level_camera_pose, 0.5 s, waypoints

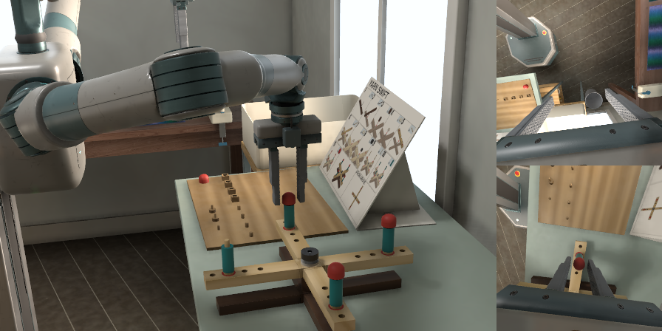R 62 527 1239, 0 100 0, 98 0 19, 41. L -220 328 2029, 0 100 0, -19 0 98, 128. Base. Camera 673, -1 34 94, 100 4 0
R516632560500600500598500519041 L445582757500600500481500598128 B500500500

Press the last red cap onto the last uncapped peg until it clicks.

R509624574500600500598500519041
